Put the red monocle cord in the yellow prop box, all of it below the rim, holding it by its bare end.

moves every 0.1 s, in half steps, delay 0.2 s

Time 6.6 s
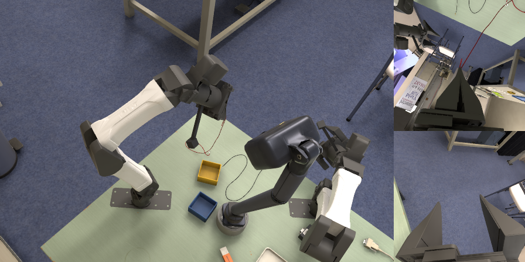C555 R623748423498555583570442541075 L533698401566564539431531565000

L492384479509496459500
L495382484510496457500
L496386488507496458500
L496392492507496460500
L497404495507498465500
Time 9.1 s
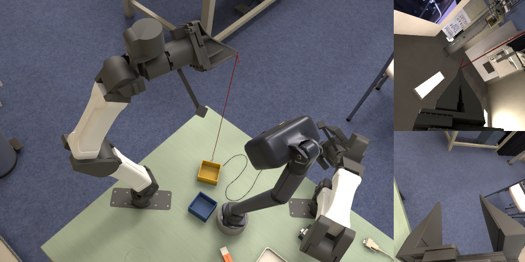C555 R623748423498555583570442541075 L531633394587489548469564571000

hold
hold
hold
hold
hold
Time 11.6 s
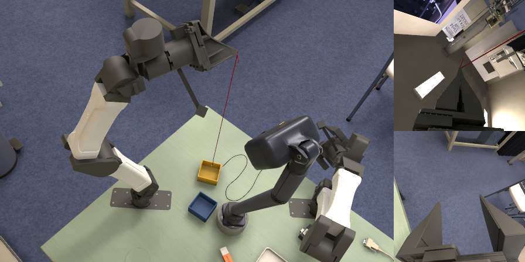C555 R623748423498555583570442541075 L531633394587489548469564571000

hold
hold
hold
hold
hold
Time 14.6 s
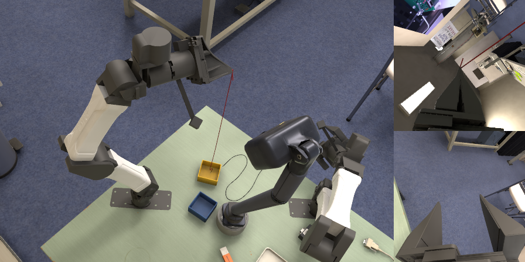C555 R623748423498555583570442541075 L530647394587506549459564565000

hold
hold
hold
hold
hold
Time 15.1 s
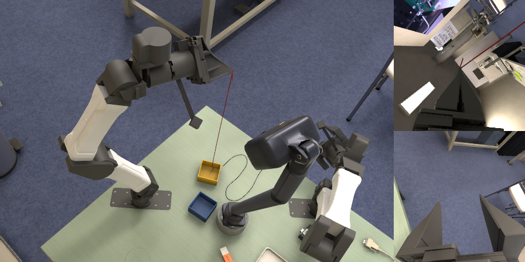C555 R623748423498555583570442541075 L530647394587506549459564565000

hold
hold
L499514497497500503500
L499524496496502507500
L499532497494500511500
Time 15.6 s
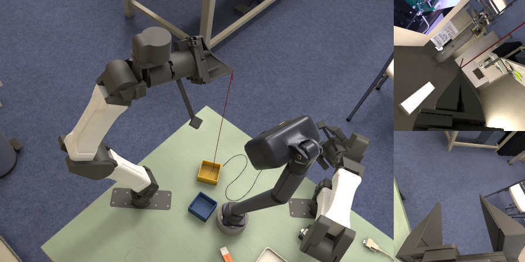C555 R623748423498555583570442541075 L530647394587506549459564565000

L499534496492502510500
L499538496492500512500
L499540496492502512500
L497544497491500514500
L499552496491500516500
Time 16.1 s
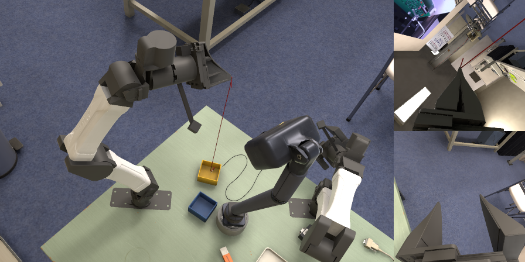C555 R623748423498555583570442541075 L530653393587514548455564563000

L499556497490500518500
L497560497487500519500
L497562497487502519500
L497564497487502519500
L495564496487500519500
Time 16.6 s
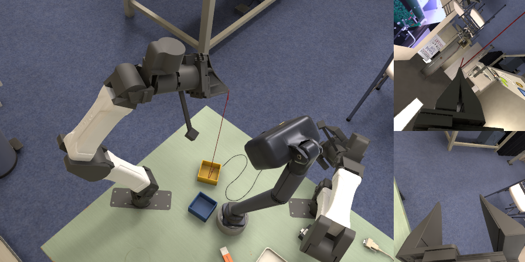C555 R623748423498555583570442541075 L530665393584528547447561559000

L495562496489500522500
L497564497489500522500
L499564497489500520500
L499564497489500520500
L497564497487500519500
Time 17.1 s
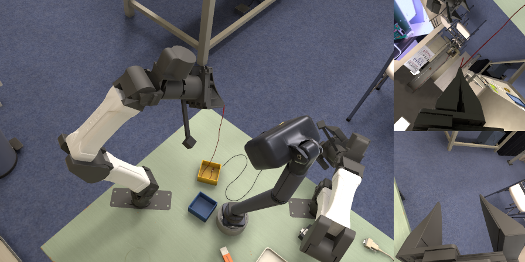C555 R623748423498555583570442541075 L529679393578545543438557554000

L494562498487500521500
L495564496487500521500
L495564496489500520500
L497564497489502520500
L497564497489500520500
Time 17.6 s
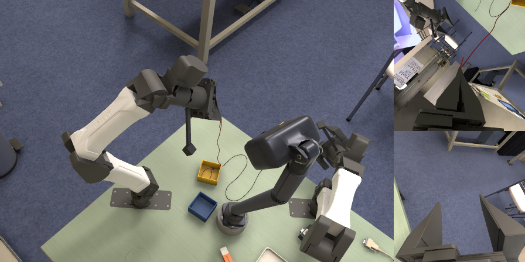C555 R623748423498555583570442541075 L529693392570560538430551549000

L497564497489500520500
L497564497489500520500
L497562497489502520500
L499562497490500518500
L499562497490502518500
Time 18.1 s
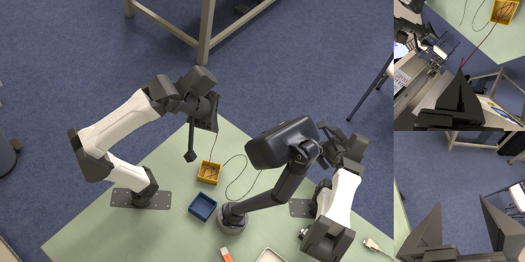C555 R623748423498555583570442541075 L529708392560573532422544545000

L500562500490500518500
L501562498491502516500
L503562499491500514500
L503560499494502513500
L500560500494502511500
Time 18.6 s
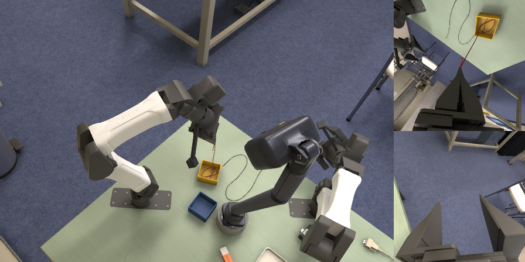C555 R623748423498555583570442541075 L528724391548584525416535542000

L500560500495500509500
L501560498496502507500
L501560496496502507500
L501560496496502507500
L501560496496500507500
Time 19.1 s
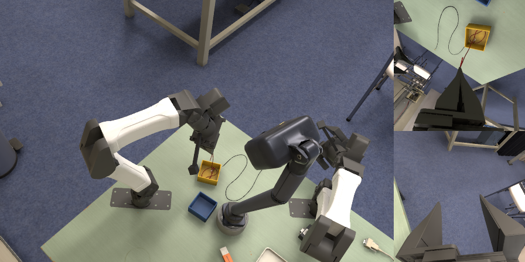C555 R623748423498555583570442541075 L528737391541589522414530541000

L502560494496502505500
L502560494
L505560504499498502500
L509560511499496502500
L514560521499492502500
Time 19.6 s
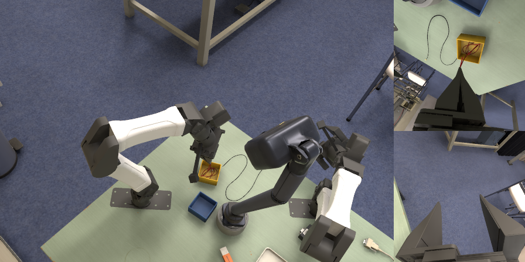C555 R623748423498555583570442541075 L528752390536591518413526542000

L514560528500490500500
L509562524500492500500
L503562516
L502556507499498502500
L501544503
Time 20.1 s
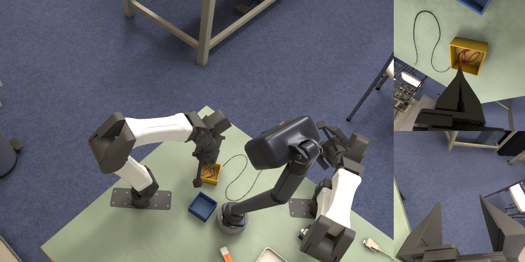C555 R623748423498555583570442541075 L530765394534592520411525537000

L499526502
hold
L499504502500500500500
hold
L502502501
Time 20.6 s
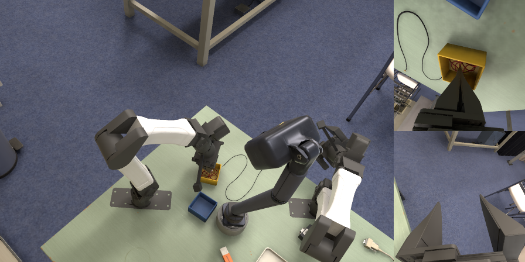C555 R623748423498555583570442541075 L530774395533592520410525536000

hold
hold
hold
hold
hold
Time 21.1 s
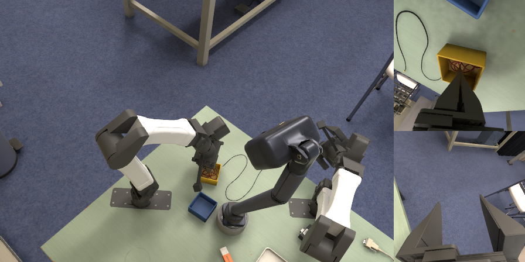C555 R623748423498555583570442541075 L530774395533592520410525536000

hold
hold
hold
L502500501500500500520
hold
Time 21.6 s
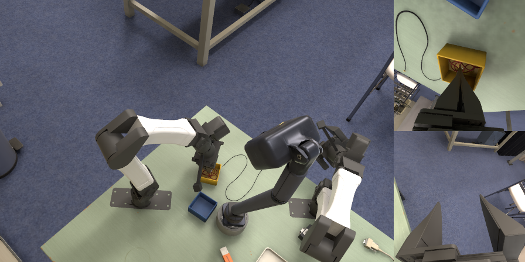C555 R623748423498555583570442541075 L530774395533592520410525536000

hold
hold
hold
L500490500
L500476500
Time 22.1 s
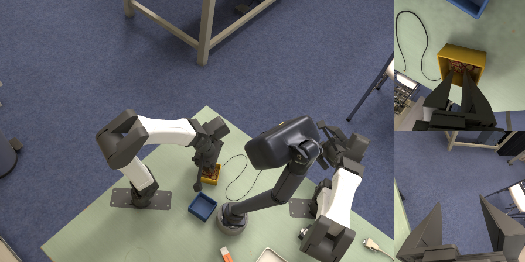C555 R623748423498555583570442541075 L530774395533592519410524536020

L498450499
L494424498
L485408493
L476404490
L472420489
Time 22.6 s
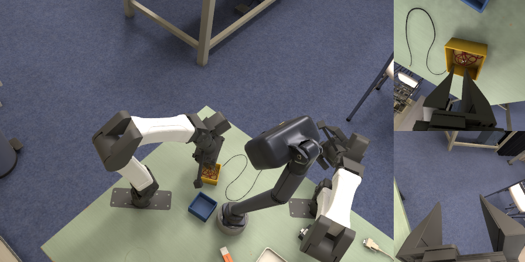C555 R623748423498555583570442541075 L530766395533592520410525536020

L472438489
L480462491
L489482494
hold
hold
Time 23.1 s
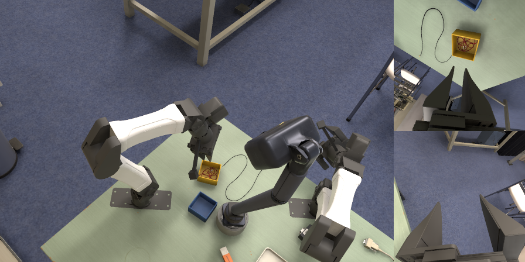C555 R623748423498555583570442541075 L524749393533592520410524536020

hold
hold
hold
hold
hold
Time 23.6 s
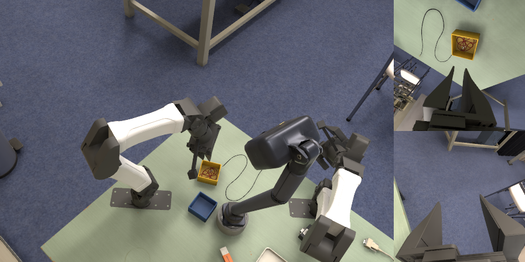C555 R623748423498555583570442541075 L524749393533592520410524536020

hold
hold
hold
hold
hold
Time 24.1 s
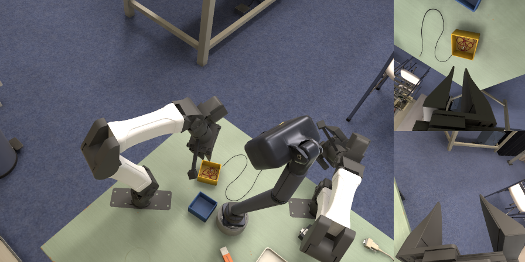C555 R623748423498555583570442541075 L524749393533592520410524536020

done
